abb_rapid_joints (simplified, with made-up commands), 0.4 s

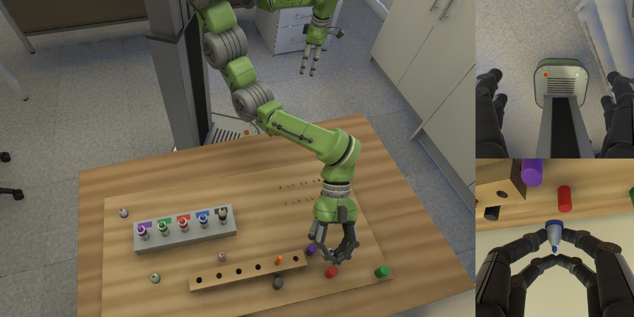R joints 38 25 18 72 128 90 95, 530 -682 120, 21 -69 -69, 96 29 0, 12, tips 18 -14 146, 18 14 146, -18 7 143, -18 -4 143. L joints -24 -40 87 68 114 155 -131, 384 60 79, 0 0 -100, 0 -100 0, 126, tips 18 74 147, 18 -74 147, -18 -74 147, -18 74 147. Torso joints 664. Base. Camera 354 -933 831, -13 53 -84, 96 26 2
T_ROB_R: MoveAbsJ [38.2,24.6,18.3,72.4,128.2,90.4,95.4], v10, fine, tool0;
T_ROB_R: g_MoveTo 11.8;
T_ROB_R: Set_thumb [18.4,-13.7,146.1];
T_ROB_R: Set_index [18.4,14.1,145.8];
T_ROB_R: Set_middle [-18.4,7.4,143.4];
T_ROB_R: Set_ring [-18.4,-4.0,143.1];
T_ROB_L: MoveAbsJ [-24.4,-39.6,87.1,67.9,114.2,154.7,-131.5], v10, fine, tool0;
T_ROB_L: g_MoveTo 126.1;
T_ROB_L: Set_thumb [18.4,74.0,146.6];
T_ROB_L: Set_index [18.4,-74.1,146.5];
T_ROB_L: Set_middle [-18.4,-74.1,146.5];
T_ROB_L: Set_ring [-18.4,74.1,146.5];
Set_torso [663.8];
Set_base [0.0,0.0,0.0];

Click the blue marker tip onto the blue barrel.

T_ROB_R: MoveAbsJ [40.5,17.3,26.0,80.2,110.4,109.9,94.3], v300, fine, tool0;
T_ROB_R: g_MoveTo 0.2;
T_ROB_R: Set_thumb [18.4,-1.0,140.9];
T_ROB_R: Set_index [18.4,-4.8,137.9];
T_ROB_R: Set_middle [-18.4,-1.8,138.6];
T_ROB_R: Set_ring [-18.4,5.5,138.7];
Set_base [0.0,-0.1,0.0];
